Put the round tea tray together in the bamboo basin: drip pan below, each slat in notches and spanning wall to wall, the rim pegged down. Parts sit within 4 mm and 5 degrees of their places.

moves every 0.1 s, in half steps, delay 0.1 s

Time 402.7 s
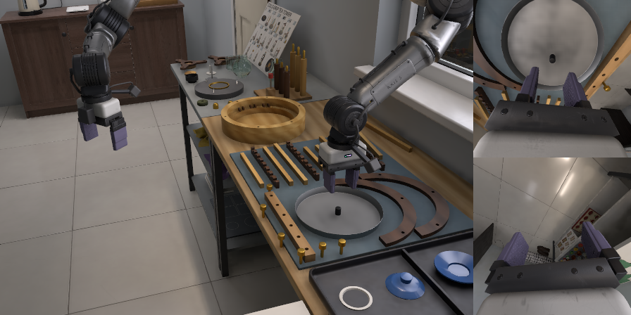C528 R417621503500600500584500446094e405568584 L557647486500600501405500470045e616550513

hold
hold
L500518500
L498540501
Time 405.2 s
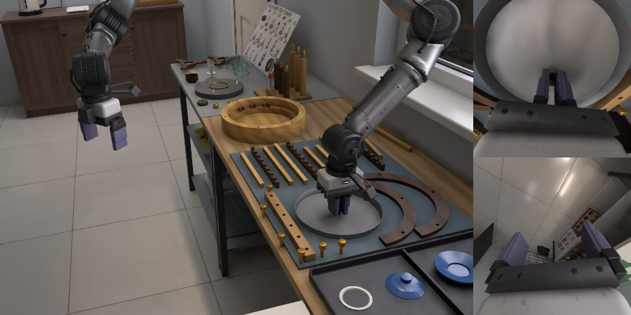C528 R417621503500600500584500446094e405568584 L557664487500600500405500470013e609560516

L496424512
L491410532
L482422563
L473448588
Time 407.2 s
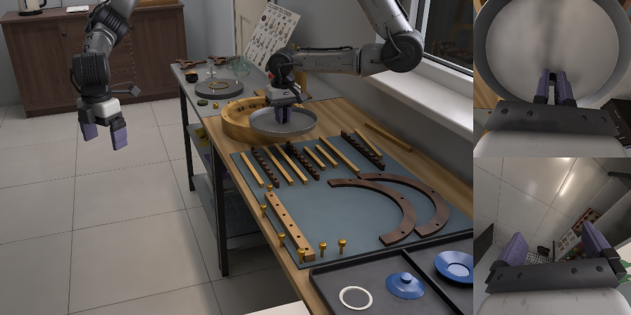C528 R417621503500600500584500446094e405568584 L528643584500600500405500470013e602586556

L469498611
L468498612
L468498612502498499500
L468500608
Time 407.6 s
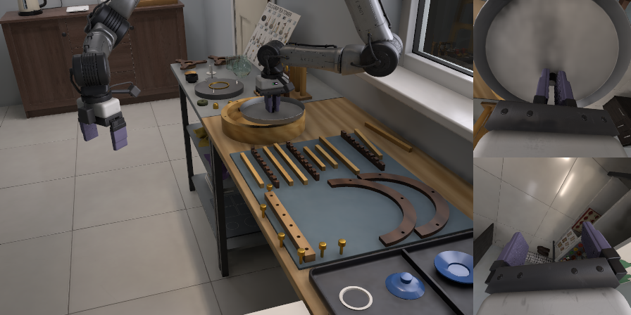C528 R417621503500600500584500446094e405568584 L521643608500600500405500470013e593591574

L473508588
L480516564
L491520532
L499518509
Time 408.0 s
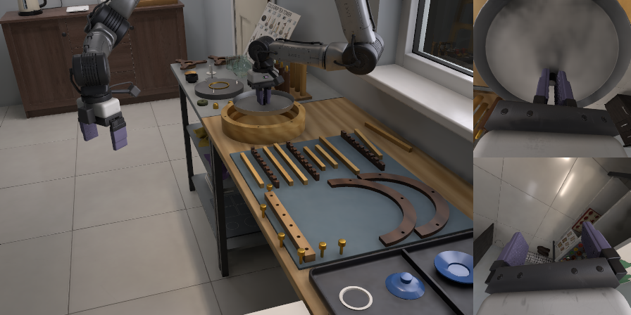C528 R417621503500600500584500446094e405568584 L515645625500600500405500469013e586593585

L502510499
hold
hold
hold
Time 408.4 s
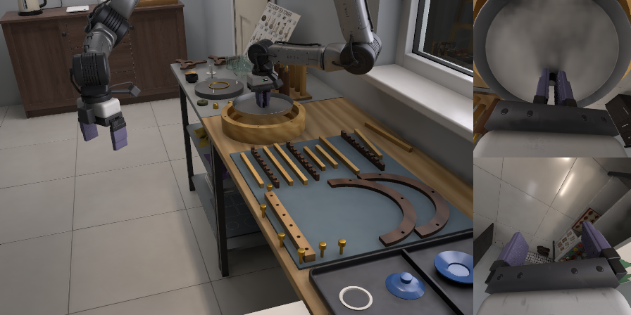C528 R417621503500600500584500446094e405568584 L515647625500600501405500469013e586593585

hold
L499502503500502500500
L500506506
L500522504
L501536502
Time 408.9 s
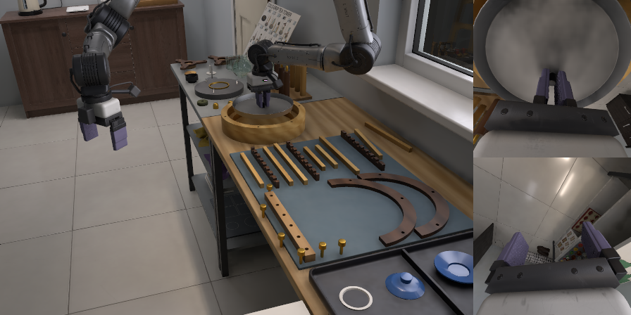C528 R417621503500600500584500446094e405568584 L515648626500600501405500470013e585593585

L499546498
L500544500
L500538500
L500530500
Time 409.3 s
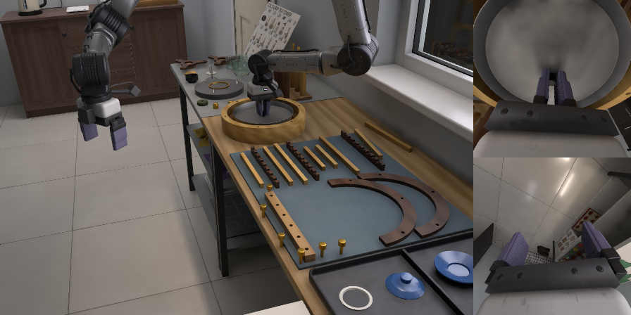C528 R417621503500600500584500446094e405568584 L516658626500600501405501470013e583594584

L500522500
L500516500
L500510500
L500508500498500501519
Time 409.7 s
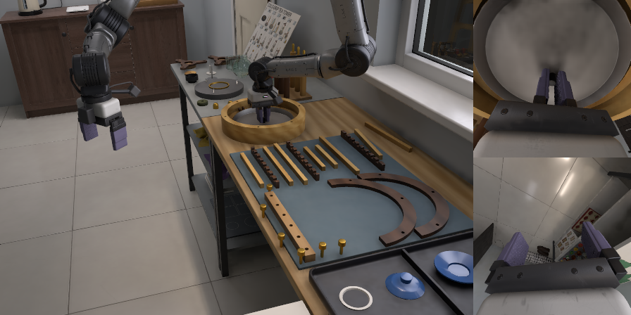C528 R417621503500600500584500446094e405568584 L516663626500600501405500470013e582594584

hold
hold
hold
hold
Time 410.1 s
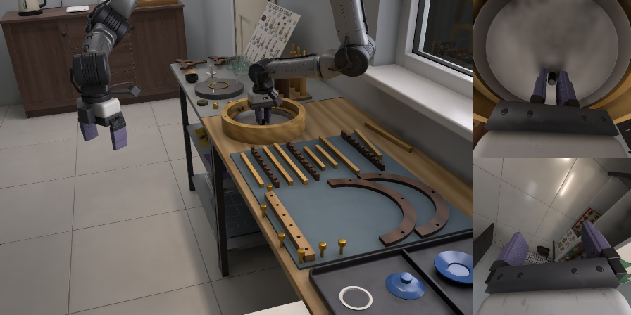C528 R417621503500600500584500446094e405568584 L515663626500600500405500470028e582594584

hold
hold
hold
L499480498
L503458497
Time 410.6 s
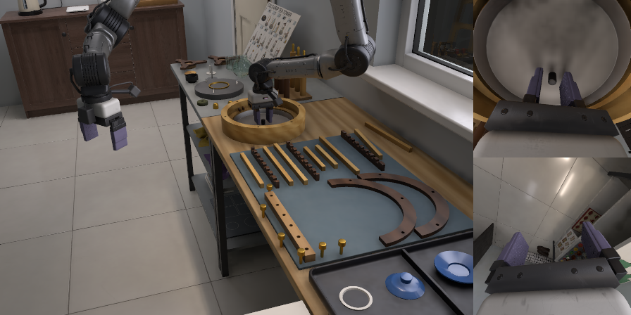C528 R417621503500600500584500446094e405568584 L515662626500600500405500470032e583594584

L514436486
L527428472
L549444450
L566468433
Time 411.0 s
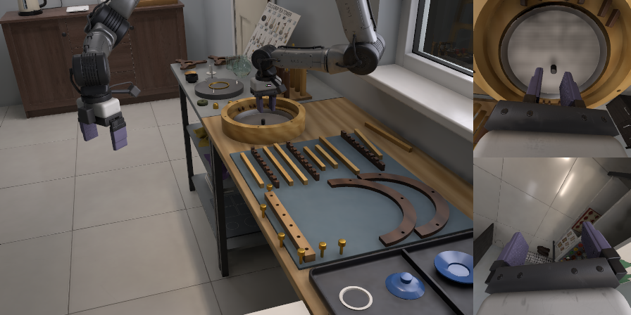C528 R417621503500600500584500446094e405568584 L521649620500600500405500470032e592591580

L575488423
L576498420
L576500422500502500500
L576500422
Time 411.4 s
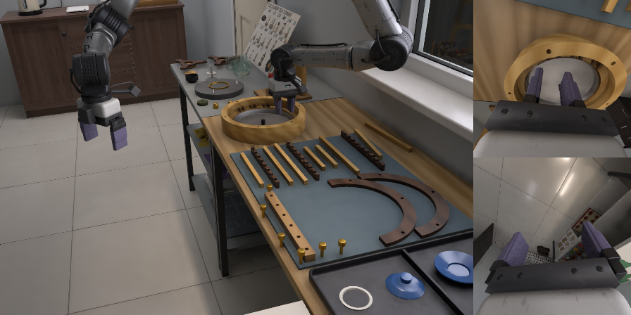C528 R417621503500600500584500446094e405568584 L537647604500600500404500471032e607584565

L574500421
L574500421
L575500423
L575500423
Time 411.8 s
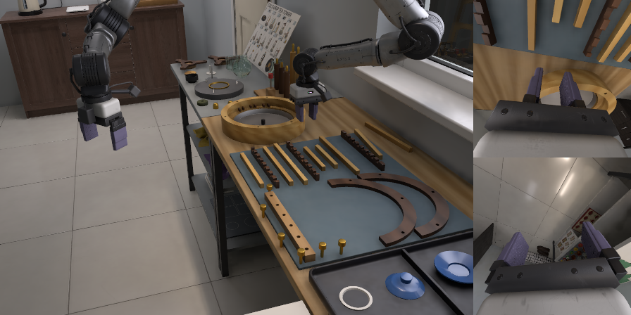C528 R417621503500600500584500446094e405568584 L553647587500600500404500471032e619571550

L575502423
L574500421
L574500421
L575500423
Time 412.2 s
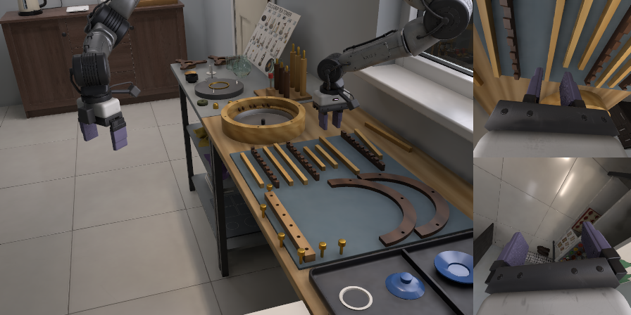C528 R417621503500600500584500446094e405568584 L569647571500600500404500471032e627555537

L575500423
L575500423
L575500423
L572500426
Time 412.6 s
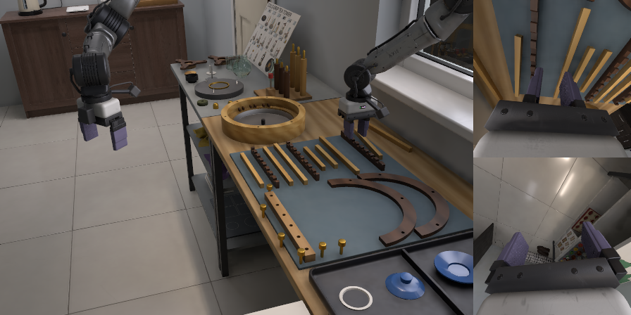C528 R417621503500600500584500446094e405568584 L585647554500600500404500471032e631539527

L561500437
L545500452
L529500469
L515500483
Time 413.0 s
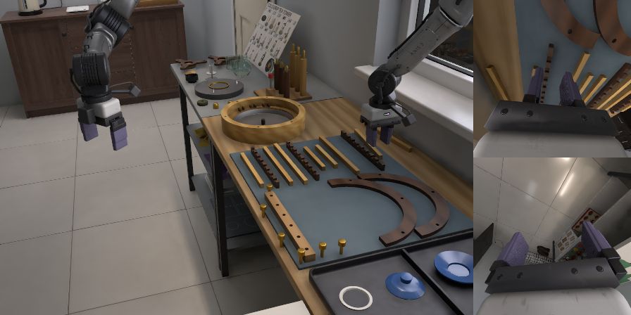C528 R417621503500600500584500446094e405568584 L595647544500600500404500471032e632531523

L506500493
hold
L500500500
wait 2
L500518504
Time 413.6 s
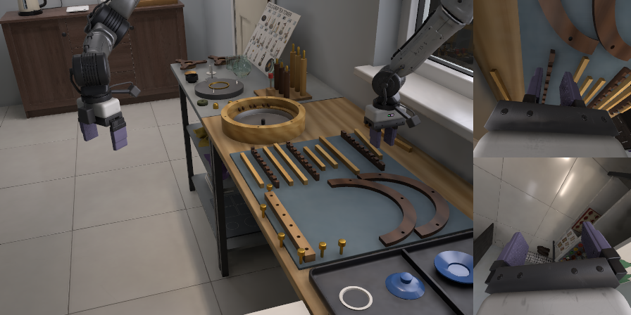C528 R417621503500600500584500446094e405568584 L596647543500600500404500471032e632530523

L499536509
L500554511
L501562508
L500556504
